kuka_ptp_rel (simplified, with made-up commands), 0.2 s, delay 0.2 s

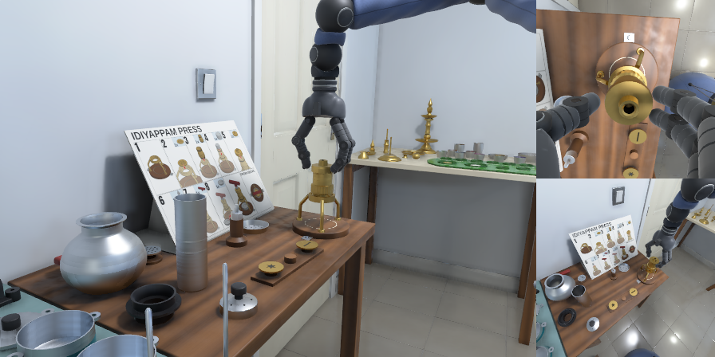R joints 131 50 -130 119 -72 19 -32, 659 -340 178, 0 0 -100, -100 -8 0, 61, tips 0 -42 177, 15 41 178, -15 41 178. Torso joints 625. Base. Camera 183 575 355, 56 -80 -21, -82 -58 1

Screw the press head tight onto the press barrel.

PTP_REL {A1 0.92, A2 -0.59, A3 -1.27, A4 0.13, A5 0.96, A6 0.39, A7 -20.39}
GRIP(60.8)
SET_torso({t1 -0.9})
